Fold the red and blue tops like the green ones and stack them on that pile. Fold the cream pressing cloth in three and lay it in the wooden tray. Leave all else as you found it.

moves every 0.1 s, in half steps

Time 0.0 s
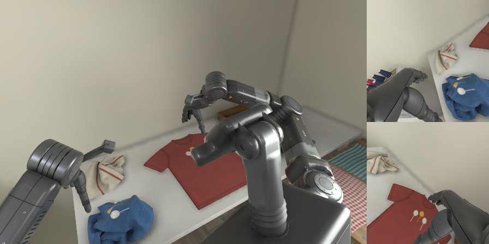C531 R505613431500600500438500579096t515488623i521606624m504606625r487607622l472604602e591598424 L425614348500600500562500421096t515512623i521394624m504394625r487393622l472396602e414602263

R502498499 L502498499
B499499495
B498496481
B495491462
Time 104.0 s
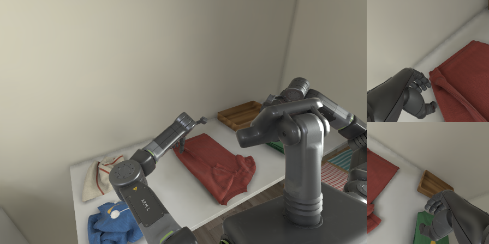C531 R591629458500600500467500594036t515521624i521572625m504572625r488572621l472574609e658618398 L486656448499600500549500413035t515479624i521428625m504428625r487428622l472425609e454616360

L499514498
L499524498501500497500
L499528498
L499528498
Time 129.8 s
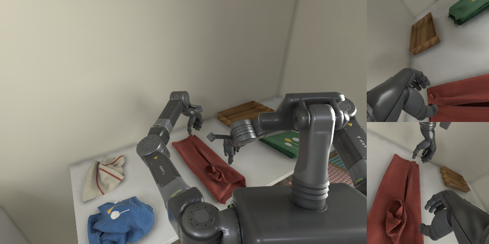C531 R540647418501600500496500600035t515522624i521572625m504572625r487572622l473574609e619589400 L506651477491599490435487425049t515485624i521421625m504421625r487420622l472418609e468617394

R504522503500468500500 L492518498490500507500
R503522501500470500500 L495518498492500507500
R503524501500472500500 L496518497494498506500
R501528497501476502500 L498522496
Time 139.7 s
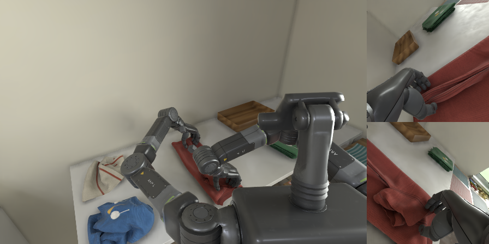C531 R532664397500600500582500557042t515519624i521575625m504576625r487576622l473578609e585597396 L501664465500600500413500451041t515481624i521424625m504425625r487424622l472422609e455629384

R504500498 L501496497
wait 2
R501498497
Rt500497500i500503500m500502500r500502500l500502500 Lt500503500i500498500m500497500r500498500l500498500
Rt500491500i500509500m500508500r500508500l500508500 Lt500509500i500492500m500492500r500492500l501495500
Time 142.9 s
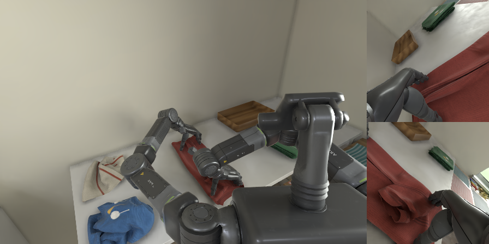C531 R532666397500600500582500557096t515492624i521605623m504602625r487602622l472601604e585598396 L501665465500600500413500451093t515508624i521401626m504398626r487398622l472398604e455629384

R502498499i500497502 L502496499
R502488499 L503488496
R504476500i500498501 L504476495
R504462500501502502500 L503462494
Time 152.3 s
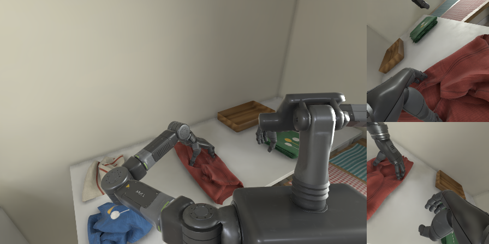C531 R577635421500600501467499594042t515519624i521575626m505575625r487576622l472578609e664589384 L514666437500600500413500451096t515513623i521394624m504391625r487393622l472395602e442632370

Lm500504500
hold
hold
Lm499502501
hold
hold
Lm500502501
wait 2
R496498500500498500500 L499478498
R492500502500494500500 L500458500
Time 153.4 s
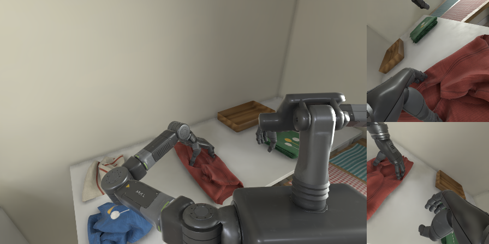C531 R577635421500600501467499594042t515519624i521575626m505575625r487576622l472578609e664589384 L514666437500600500413500451096t515513623i521394624m504394626r487393622l472395602e442632370

R488498502499490498500 L502440499
R488498502499490498500e489496506 L502440499498500501500m500499499
R486498503500490500500 L501440497498496501500
R484498504500492500500 L500444496499490498500
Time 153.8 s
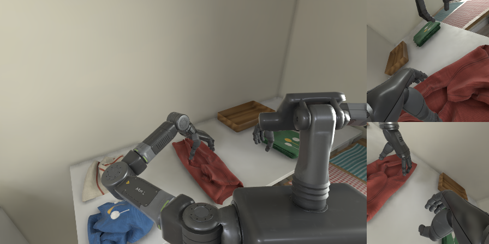C531 R574635422501600500461500592042t515519624i521575626m505575625r487576622l472578609e662589386 L514654438500600500413499450096t515513623i521394624m504395625r487393622l472395602e443627372

R482500505500494500500 L499448489500480500500m500499500
R481498503500494500500 L493450483500472500500
R481498503 L488450470500466500500
R480496504501494502500 L483450457500466500500
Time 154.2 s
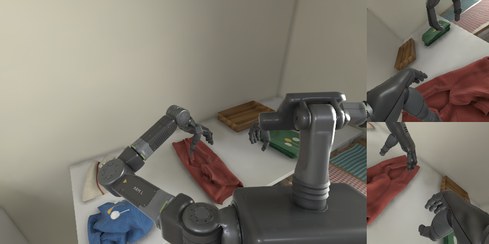C531 R570635424501600500457501590042t515519624i521575626m505575625r487576622l472578609e659589388 L513645435500600500423500436096t515513623i521394624m504394625r487393622l472395602e441623370

R480498504 L479456445500466500500
R481498503500494500500 L477462440500466500500
R483498502 L475468436500468500500
R486498503500496500500 L474474435498472501500
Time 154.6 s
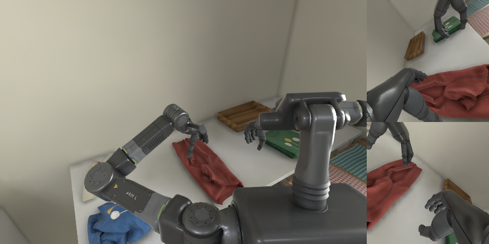C531 R566635425501600500454501589042t515519624i521575626m505575625r487576622l472578609e656589390 L508637424500600500439500421096t515513623i521394624m504394625r487393622l472395602e435619362

R489498501 L475482436498476501500
R489498501500496500500 L477486440500478500500
R491498500 L478490443500480500500
R492498502 L482494450498484501500
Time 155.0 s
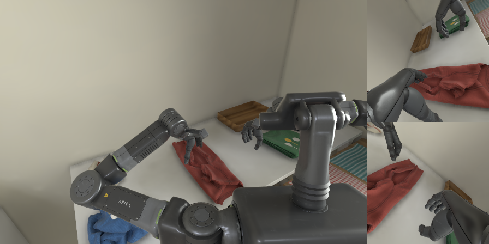C531 R564635425501600500452501588042t515519624i521575626m505575625r487576622l472578609e654589391 L503635412500600500453500412096t515513623i521394624m504394625r487393622l472395602e430617352

R496498500501498502500 L489496467498490501500
R500498500
hold
hold
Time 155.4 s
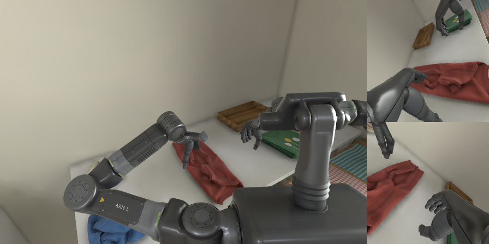C531 R563635426500600500451500587042t515519624i521575626m505575625r487576622l472578609e654590391 L501635408500600500457500410096t515513623i521394624m504394625r487393622l472395602e429617349

hold
L502498499
R506498499500502500500 L504498503e502492504 B499500502
R510498501 L508498507500502500500e502494508 B499499505
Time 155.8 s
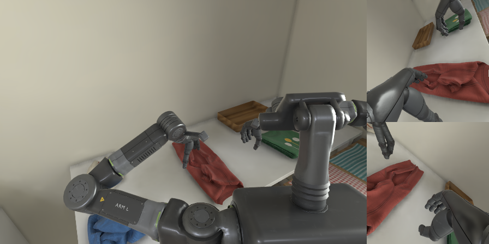C531 R563635426500600500451500587042t515519624i521575626m505575625r487576622l472578609e654590391 L501635408500600499457499410096t515513623i521394624m504394625r487393622l472395602e429616349

R514498501500504500500 L512496509 B498499508
R518496504500504500500 L516496512500504500500 B497498510
R521498505500506500500 L518498516500506500500 B496498512
R523496505500506500500e514496492 L521498518500508500500 B496498514
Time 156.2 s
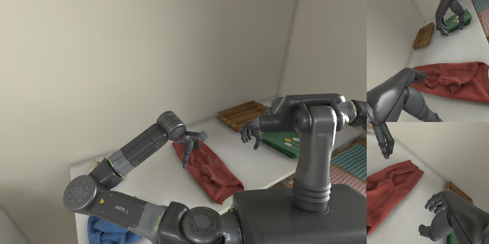C531 R563635425500600500451500587042t515519624i521575626m505575625r487576622l472578609e654590392 L501635408500600499457499410096t515513623i521394624m504394625r487393622l472395602e429616347

R527498508500506500500 L524498523500508500500 B495498516
R530498509500508500500 L526498527502508499500 B495497518
R533500510500508500500 L529498528503508501500 B494497520
R535498510500510500500 L531496531501508502500 B494497521
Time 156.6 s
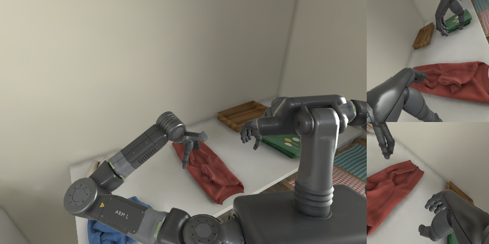C531 R563635425500600499451501587042t515519624i521575626m505575625r487576622l472578609e654590392 L501635408500600499457499410096t515513623i521394624m504394625r487393622l472395602e431616345

R538498511500510500500 L532496533500510500500 B493497522
R538498511502510499500 L532496533500510500500 B493496523
R539498513502510499500 L532498533500510500500 B493496523
R539496513500510500500 L534498534500510500500 B494496524
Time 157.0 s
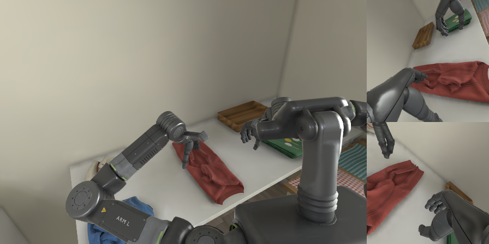C531 R563635425500600500451500587042t515519624i521575626m505575625r487576622l472578609e654591393 L501634408500600499457499410096t515513623i521394624m504394625r487393622l472395602e433616342

R541498512500510500500 L535498536502510499500 B493497524
R539498513500510500500 L532498535502510499500 B493497523
R538498511500510500500 L532498533503510501500 B493497523
R537496510500510500500 L531496531501510502500 B494496523
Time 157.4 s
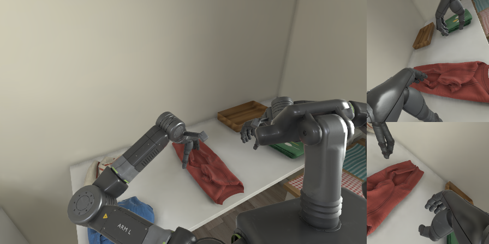C531 R563635425500600500451500587042t515519624i521575626m505575625r487576622l472578609e654592395 L501635408500600500457500410096t515513623i521394624m504394625r487393622l472395602e436617339

R535500510500510500500 L532498533500510500500 B494496522
R533498511500510500500e521502489 L528498530500508500500 B494497520
R531498511500508500500e517498489 L526498527500508500500 B495497518
R526496506500508500500 L521498523500506500500 B495498517
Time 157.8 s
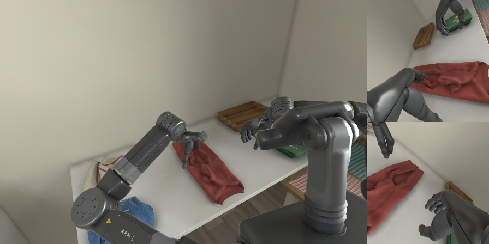C531 R563635426500600500451500587042t515519624i521575626m505575625r487576622l472578609e654593395 L501634408500600499457499410096t515513623i521394624m504394625r487393622l472395602e439617336

R522498506500506500500 L520498521502506499500 B496498515
R522498506500506500500 L517498518502506499500 B496498513
R516498505 L515498515 B497498510
R514498504500504500500 L513498511500504500500 B497499508
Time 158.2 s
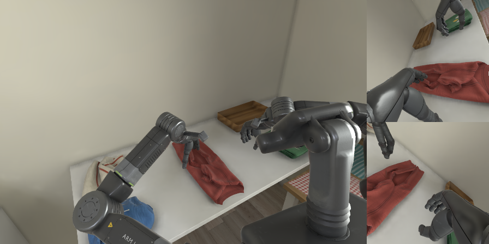C531 R563635426500600500451500587042t515519624i521575626m505575625r487576622l472578609e654594396 L501635408500600499457500410096t515513623i521394624m504394625r487393622l472395602e441617334

R510498501 L508498507 B498499506
hold
L500498500
L502498499
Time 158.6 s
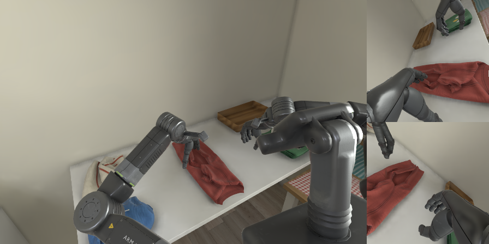C531 R563635426500600499451501587042t515519624i521575626m505575625r487576622l472578609e654594396 L501635408500600499457500410096t515513623i521394624m504394625r487393622l472395602e442617333

hold
hold
hold
R498498492500498500500t500505500i500496500m499496500r500495500l500495500 L506498490500496500500t500490501i500505501m500505500r500505500l500503502
R495500487498494501500 L512500480499494498500t500485501i500510501m500511500r500511500l500508504
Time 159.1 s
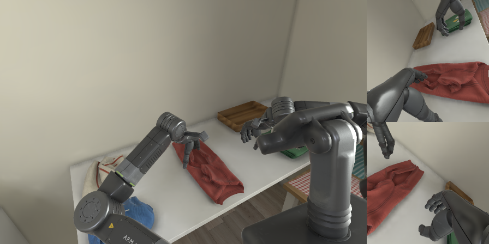C531 R563635425500600499451501587040t515519624i521574626m504574625r487575622l472577609e654594396 L502635408500600499458500409096t515510623i521396625m504395625r487394622l472396602e442617333

R492502481499492503500t500502500i500499500m499500500 L517502473499492498500t500485501i500512501m500512500r500512500l500508504
R491502480499490503500t501509498i500495499m500498500 L517502473501492497500t500487500i500512500m500512500r500511500l500508504
R490502481499490503500t500501500i500499500 L519504472501490497500t500487500i500512500m500512500r500512500l500506503
R489504479498490501500t500505499i500496499 L519504472499490498500t500486500i500511500m500512500r500512500l500509503
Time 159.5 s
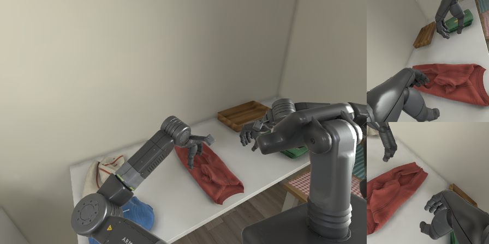C531 R561636422499600499445501584029t516527624i521569625m504571625r487571622l472573609e654595396 L505635403502600500463500407065t515492624i521412625m504410625r487410622l472406607e441617332

R489506476498490501500t499497501i500501500 L522506470498488496500t500486500i500512500m500512500r500512500l501510502
R488508474497488504500 L523508467498488496500t500489500i500512500m500512500r500512500l500511501
R488510474497486504500 L525512466500486496500t500498500i500511500m500512500r500511500l500511500
R487514473497486504500 L525514466500486496500t500499500i500505500m500505500r500505500l500510500
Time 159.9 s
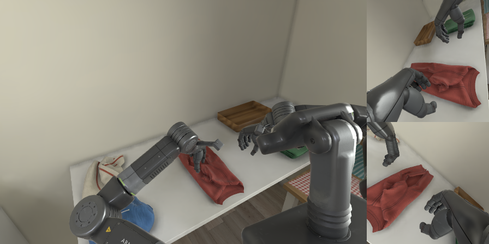C531 R559637418497600497440501580031t515524624i521570625m504570625r487571622l472573609e654596397 L509637398504600499470500405039t515478624i521425626m504424625r487423622l472418610e441618331

R487516471497486504500t500499500 L523516467500484496500t500502500i500501500m500499500r500504500l500504500
R487516471497484504500 L522518465498484496500t500491498i500504499m500501499l500504500
R488518470497484504500 L523520467498484496500t500499500i500502500m500503500l500501500
R488520470497484504500 L523520467498484496500t500496500i500503500m500502500l500502500
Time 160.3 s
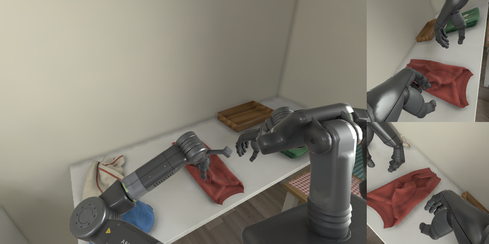C531 R556641412496600495431501572032t515523625i521570625m504570625r487571622l472573609e655598397 L514641391507600499481501402030t515475623i521430625m504428625r487429622l472426610e440619330

R488522470497484504500 L522522470498484496500t501486497i500509498m500504499
R487522471497484504500 L520522473500484496500t500501500i500499500m500501500
R488522474497486504500 L517522477500486496500e505504504
R490522473499486503500 L515522478499486498500t499509502m500499501
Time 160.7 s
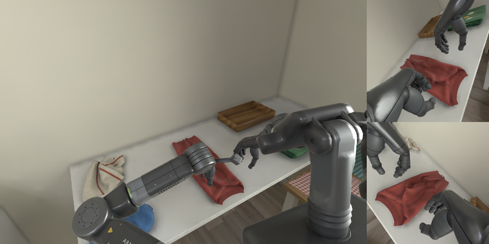C531 R553646407494600493424500565032t515523625i521570625m504570625r487571622l472573609e655601398 L518646386510599500492500400027t515473623i521432625m504430625r487429622l472427610e441621331

R491522475499488503500 L516522482500490500500
R492524477500490500500 L516522484500492500500
R491524480500492500500 L515524490500494500500
R494524481500492500500e493504504 L514524492
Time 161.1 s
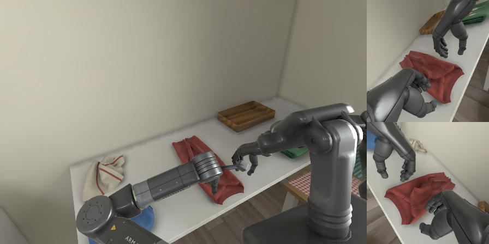C531 R552651403494600492419500559032t515523625i521570625m504570625r487571622l472573609e654603399 L521651383510599500498500400032t515477625i521430625m504430625r487429622l472427610e442622333

R495522482500492500500 L514524492500496500500
R496520484500494500500 L513522495500496500500
R494520485500494500500 L512520496500496500500
R495520487 L510518497500496500500
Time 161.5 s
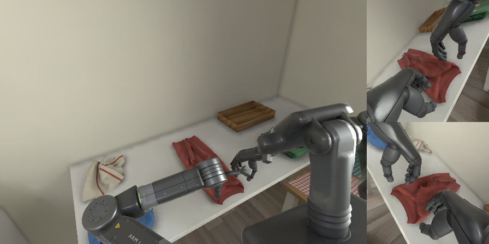C531 R551655400494599491417500555032t515523625i521570625m504570625r487571622l472573609e653604400 L523655382510599500501500400032t515477625i521430625m504430625r487429622l472427610e444625335

R498512492500496500500 L507512496
hold
hold
hold
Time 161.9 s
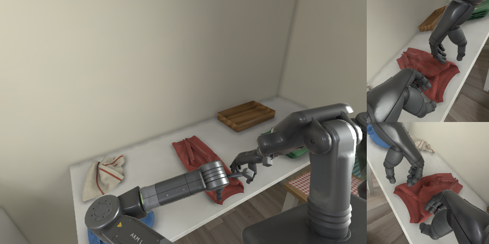C531 R551657399495599491416500554032t515523625i521570625m504570625r487571622l472573609e653605400 L524657382510599500502500400032t515477625i521430625m504430625r487429622l472427610e445626336

hold
hold
L497498499
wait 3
R499506498 L501506497
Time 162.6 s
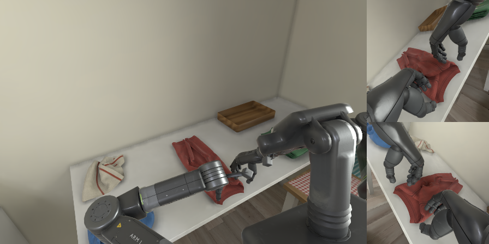C531 R551657399495599491416500554032t515523625i521570625m504570625r487571622l472573609e653605400 L524657382510599500502500400032t515477625i521430625m504430625r487429622l472427610e445626336

R499516498 L501516497
R499526498 L501526497
R499530498 L499530498
R499528498 L501528497
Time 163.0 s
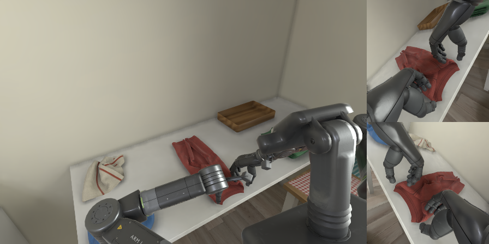C531 R550661399495599491416500554032t515523625i521570625m504570625r487571622l472573609e652608400 L524661382510599500502500400032t515477625i521430625m504430625r487429622l472427610e444629335

R501522497 L501524497
R501512497
hold
hold
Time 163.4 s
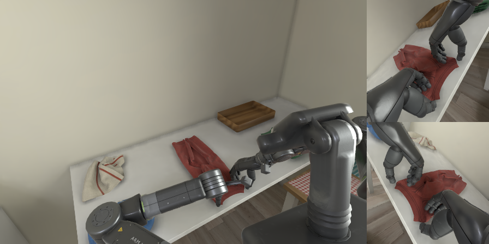C531 R550665399495599491416500554032t515523625i521570625m504570625r487571622l472573609e652610401 L524665382510599500502500400032t515477625i521430625m504430625r487429622l472427610e444631335

hold
L500500500
R499500498
R499502498
R499504498 L501500497
R501504497m501500501 L501502497
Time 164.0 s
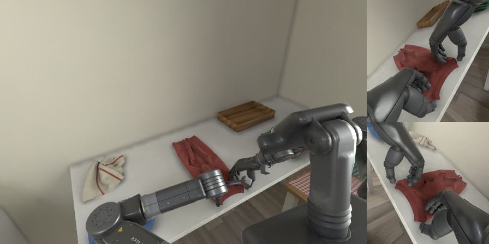C531 R550665399494599491416500554032t515523625i521570625m504570625r487571622l472573609e652610401 L524665382510599501502500400032t515477625i521430625m504430625r487429622l472427610e444631334

R501506497
R501504497
Rm500501501
Rm500502501r500500499
Ri501501501
L502500499m500499500
hold
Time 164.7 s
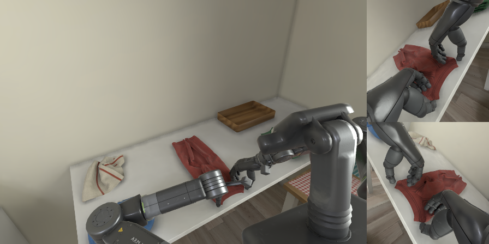C531 R550666399494600492416499554032t515523624i521570626m504569625r487571621l472573609e652610401 L524665382510599501502500400032t515477625i521430625m504430625r487429622l472427610e444632334

Rm499503501
Ri500501500r500501501
L499500498m500499501
Rm500503502 L499502498
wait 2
Ri499501500 Li501500500
hold
Lm500498501
Rm500504502r500499500
hold
Lm500498502
Rt500505500i501494500m500496501r500495500l500495500 Lt500494500i500505500m500504501r500505500l500504500
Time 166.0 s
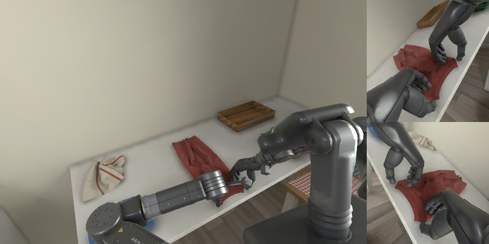C531 R550666399494600492416499554032t515523624i520571626m504570625r487570622l472573609e652610401 L524666382510599501502501400032t515477625i521430625m504430625r487429622l472427610e444632334

Rm500495500r500495500
Rt500505500i500494500m500494500r500495500l500495500 Lm500505500r500506500l500505500
Rt500505500i500494500m500495500r500495500l500495500 L501502497t500495500i500505500m500505500r500506500l500505500
Rt500504500i500494500m500495500r500495500l500495500 Lt500496500i500505500m500505500r500506500l500506500
